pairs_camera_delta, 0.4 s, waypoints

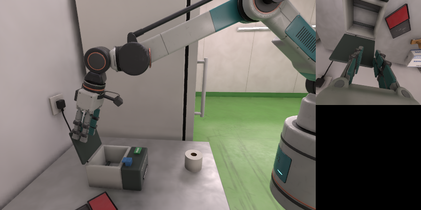R -250 90 569, -32 88 34, -13 31 -94, 38. Camera 479, -2 -95 -32

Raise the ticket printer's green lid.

position x=+26 y=+4 z=+0 rotation rx=+0.1 ry=+0.1 rz=-0.4
